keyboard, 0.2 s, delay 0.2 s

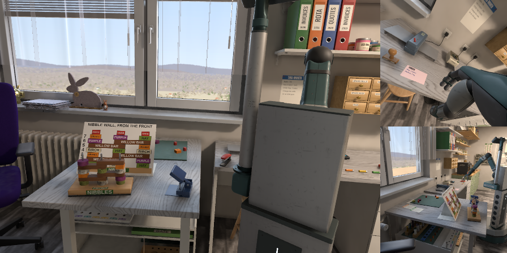R 612 402 1303, -4 100 2, 43 0 90, 52, tips 15 13 125, 24 81 126, 7 80 126. Base. Camera 1341, 1 23 97, 100 -4 0

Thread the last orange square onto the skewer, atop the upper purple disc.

> x1 B 30 2 7.3
